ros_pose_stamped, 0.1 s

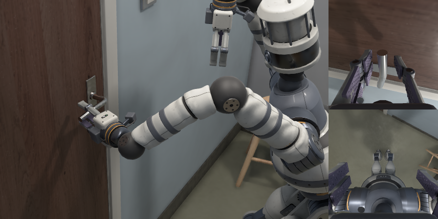R 281 2 1159, 0 0 -100, 0 -100 0, 120. L 638 164 1020, 70 -70 -13, 20 2 98, 43. Camera 302 1241 1775, 9 -83 -55, -99 -13 3
right_pose: {position: {x: 0.2811, y: 0.0020, z: 1.1590}, orientation: {x: -1.000, y: 0.000, z: 0.000, w: 0.001}}
right_gripper: {position: 0.1200}
left_pose: {position: {x: 0.6376, y: 0.1638, z: 1.0202}, orientation: {x: 0.668, y: 0.341, z: 0.204, w: 0.628}}
left_gripper: {position: 0.0428}

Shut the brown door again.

right_pose: {position: {x: 0.2811, y: 0.0021, z: 1.1590}, orientation: {x: -1.000, y: 0.000, z: 0.000, w: 0.001}}
left_pose: {position: {x: 0.6184, y: 0.1830, z: 1.0231}, orientation: {x: 0.668, y: 0.342, z: 0.204, w: 0.628}}
left_gripper: {position: 0.0574}
